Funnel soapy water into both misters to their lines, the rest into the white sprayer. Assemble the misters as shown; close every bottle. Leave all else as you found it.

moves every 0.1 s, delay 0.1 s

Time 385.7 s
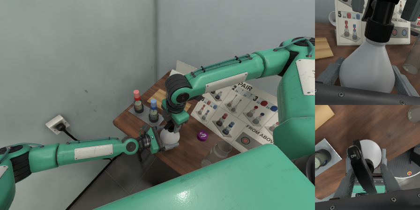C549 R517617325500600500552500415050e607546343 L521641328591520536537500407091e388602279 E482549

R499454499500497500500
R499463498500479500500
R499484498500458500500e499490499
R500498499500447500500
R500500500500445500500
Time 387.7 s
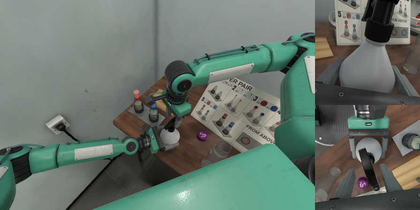C549 R517607325500600499448501585050e608543343 L522641328591520536537500407091e388603278 E482549

R500528498501500500460
R500517498501500500460
R499505498500500500460
R500501498500501500477
hold
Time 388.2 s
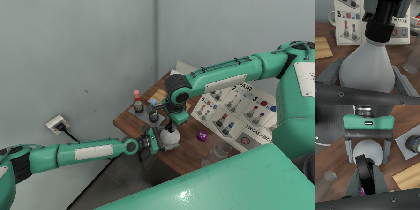C549 R517617325500600500447500585022e607549343 L522641328591520536537500407091e388603278 E482549

hold
hold
R500501498499522499500
R500501498499543499500e499503500
R500501498499554499500
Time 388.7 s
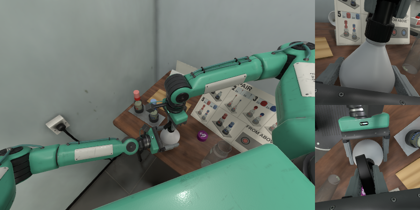C549 R517617325500600500465499594022e607549343 L522641328591520536537499407091e388603278 E482549

R501501498499555499500
R501501498499555499500e500503500
R501501498499555499500 Le500502498
R500501498499555499500 Le500502498
R500501498499555499500 Le500501499
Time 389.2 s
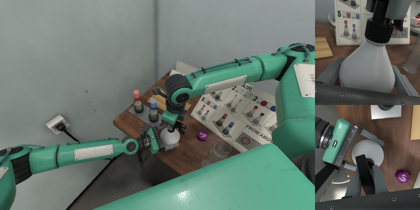C549 R517617325499600501558500581021e607551343 L522641328591520536537499407091e388603278 E482549

R501501498499555499500 Le500501499
R501501497499556499500 Le500501500
R501501497499556499500
R500501498499555499500
R500501498499555499500e498503501
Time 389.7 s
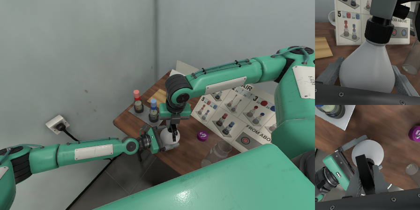C549 R517617325499600501600501497021e608553343 L522641328591520536537499407091e388603278 E482549

R500501498499555499500 Le500501498
R501501498499555499500 Le500500499
R501501498498552499529 Le500500500
R501501498498534499500
R500500497
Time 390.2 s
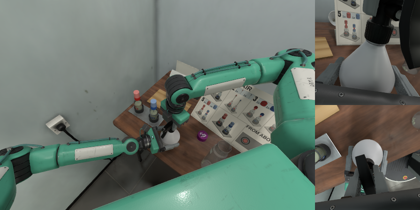C549 R517617325499600500557501418034e608554343 L522641329591520536537499407091e388603278 E482549

hold
R499494499
R500473499
R500454499500497500500
R499462499500479500500
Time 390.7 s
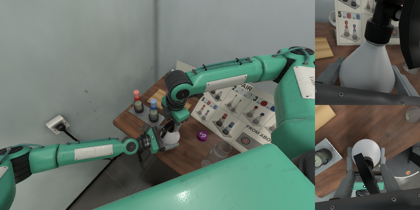C549 R517611325500600500553500415050e608553343 L522641328591520536537500407091e388603278 E482549

R499485498500458500500e499493501
R499498499500447500500e499498501 Le500503498
R500500499500446500500
R500499499500446500500
R499499498500446501500
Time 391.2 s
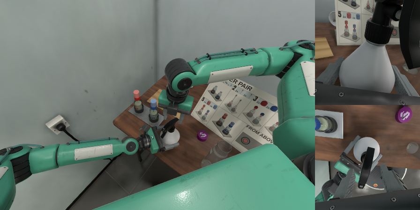C549 R517604325500600500597500477050e608548343 L522641328591520536537500407091e388603278 E482549

R499499499500446501500e500500500
R500499499500446500500 Le500503498
R500499499501445500500
R499500498500445500500
R499499499500446500500e499500501
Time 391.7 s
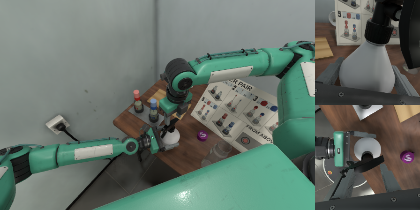C549 R517604325500600500573500568050e608549343 L522641328591520536537500407091e388603278 E482549

R499499499500446500500 Le500503497
R500499498500445501500 Le500503498
R500499498500445500500
R500499499500445500500e499500501
R499501499500449500500 Le500502498
